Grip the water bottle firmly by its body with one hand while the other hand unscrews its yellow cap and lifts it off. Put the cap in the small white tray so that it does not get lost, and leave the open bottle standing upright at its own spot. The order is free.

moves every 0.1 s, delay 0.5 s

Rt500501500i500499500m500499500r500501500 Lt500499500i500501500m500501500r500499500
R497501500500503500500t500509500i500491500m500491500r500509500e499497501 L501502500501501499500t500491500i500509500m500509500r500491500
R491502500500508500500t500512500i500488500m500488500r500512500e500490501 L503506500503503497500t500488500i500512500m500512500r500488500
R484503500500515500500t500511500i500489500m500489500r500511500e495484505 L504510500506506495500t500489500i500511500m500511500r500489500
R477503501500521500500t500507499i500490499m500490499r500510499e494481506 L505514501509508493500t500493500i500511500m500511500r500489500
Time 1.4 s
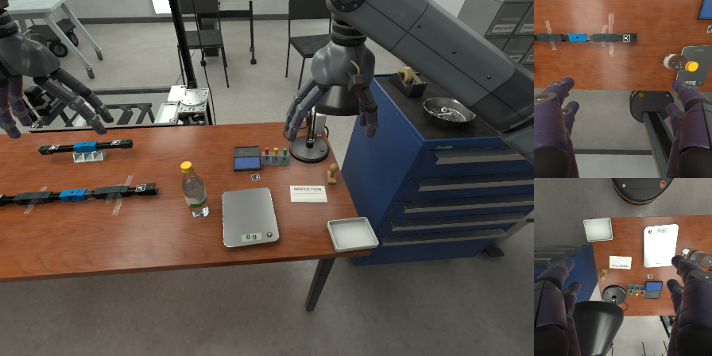C546 R534581367500600500400500492151t522413676i522587676m478587676r478413676e612560307 L387578366500600500600500507151t522588676i522412676m478412676r478588676e362557271

R473504501500524500500t500505500i500489500m500489500r500511500e492475506 L506516501510510492500t500495500i500511500m500511500r500489500
R472505501500526500500t500505500i500489500m500489500r500511500e488474508 L508518501511511491500t500495500i500511500m500511500r500489500
R472505501501527501500t500507500i500488500m500488500r500512500e486485509 L509518502511511490500t500494500i500511500m500511500r500489500
R471505501501527501500t500508500i500489500m500489500r500511500e484493510 L508518502511511490500t500493500i500510500m500510500r500490500
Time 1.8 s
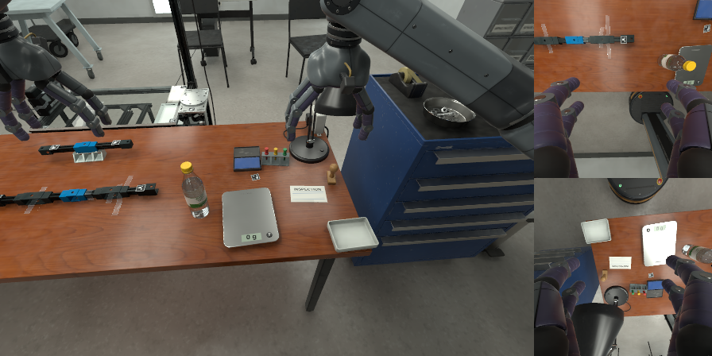C546 R531582367500600500400500502134t522423676i522577676m478577676r478423676e612559307 L388580367503600503600497504135t522577676i522423676m478423676r478577676e361557269

R471505502500527501500t500508500i500489500m500489500r500511500 L508518502512510490500t500492500i500504500m500504500r500496500
R471506501500527501500t500508500i500488500m500488500r500512500 L508518501512510490500t500491500i500503500m500503500r500497500
R471506501501527500500t500509500i500488500m500488500r500512500 L508518501511511490500t500502500i500502500m500502500r500498500
R472506501501527500500t500509500i500488500m500488500r500512500 L508518502511511490500t500494500i500516499m500517499r500483499
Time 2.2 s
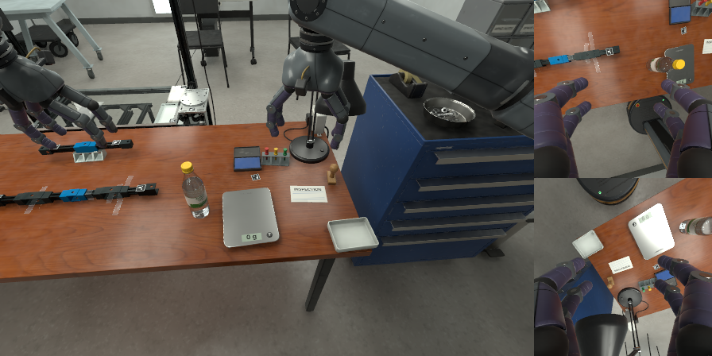C546 R518585368501600500410501544110t522432676i522562676m478562676r478438676e606547312 L393589368519597518597484485111t522568676i522438676m478438676r478562676e356559256

R472507501500527501500t500509500i500488500m500488500r500512500 L509519502511511491500t500498500i500501500m500501500r500499500
R471507501500526501500t500510500i500495500m500495500r500505500 L509519502512511491500t500491500i500506500m500506500r500494500
R471507502500526500500t500512500i500495500m500495500r500505500e478496508 L509519502512511490500t500498500i500493500m500493500r500507500
R471506501501527500500t500512500 L508519502511510490500m500495500r500505500
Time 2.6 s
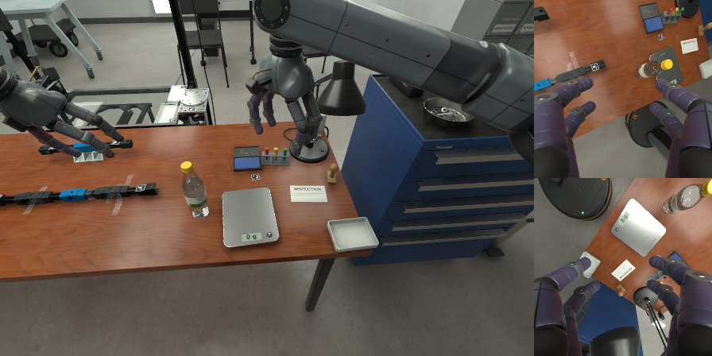C546 R506587369500600500432500573089t522441676i522549676m478549676r478451676e599546316 L397596369534590528592475468097t522559676i522443676m478443676r478557676e354558247

R472506501501527500500t500503499i500491498m500491498r500509498 L507519503511510490500
R472507501501527501500t500512497i500478494m500478494r500522494 L508519503511511491500
R472508501500527501500t500505499i500495499m500495499r500505499 L510519503511511491500
R472508501500527500500t500501501i500508502m500508502r500492502 L510519502511510491500
